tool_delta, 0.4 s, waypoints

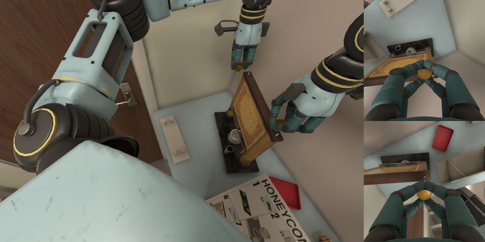R 246 302 190, -2 100 0, -2 0 -100, 0, tips 19 -5 130, 19 6 131, -19 6 130, -19 -6 130. L 193 303 424, 10 99 -2, 13 1 99, 0, tips 19 5 130, 19 -6 131, -19 -5 131, -19 6 131. Base. Camera 1519, 0 84 55, 100 0 0

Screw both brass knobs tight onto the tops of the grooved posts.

R493503512500502493501t500512495i500481490m500482491r500518490 L446513494502508542500t500488494i500520489m500519489r500482490 B500500500
